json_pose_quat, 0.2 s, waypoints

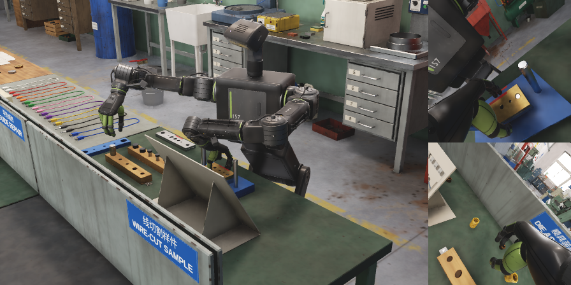R 436 -394 213, 0 1 -100, 100 -1 0, 34, tips 15 22 125, 24 72 125, 7 71 125, -10 40 66, -22 39 59. L 310 -23 67, 1 -1 -100, 91 -41 1, 69, tips 15 -5 124, 23 -88 125, 6 -89 126, -10 -40 65, -21 -39 59. Base. Camera 1825 773 939, -81 -43 -41, -46 89 -3
{"right": {"position": [0.436, -0.394, 0.213], "rotation": [0.003, -0.711, -0.703, -0.003], "gripper": 0.034, "thumb": [0.015, 0.022, 0.125], "index": [0.024, 0.072, 0.125], "middle": [0.007, 0.071, 0.125], "ring": [-0.010, 0.040, 0.066], "little": [-0.022, 0.039, 0.059]}, "left": {"position": [0.310, -0.023, 0.067], "rotation": [0.006, 0.839, 0.544, 0.003], "gripper": 0.069, "thumb": [0.015, -0.005, 0.124], "index": [0.023, -0.088, 0.125], "middle": [0.006, -0.089, 0.126], "ring": [-0.010, -0.040, 0.065], "little": [-0.021, -0.039, 0.059]}, "base": [0.000, 0.000, 0.000]}

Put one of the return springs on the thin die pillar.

{"right": {"position": [0.438, -0.392, 0.211], "rotation": [0.004, -0.707, -0.707, -0.003], "gripper": 0.041, "thumb": [0.015, 0.016, 0.125], "index": [0.024, 0.077, 0.125], "middle": [0.007, 0.078, 0.125], "little": [-0.021, 0.039, 0.059]}, "left": {"position": [0.310, -0.023, 0.071], "rotation": [0.006, 0.838, 0.546, 0.003], "gripper": 0.068, "ring": [-0.010, -0.040, 0.066]}}
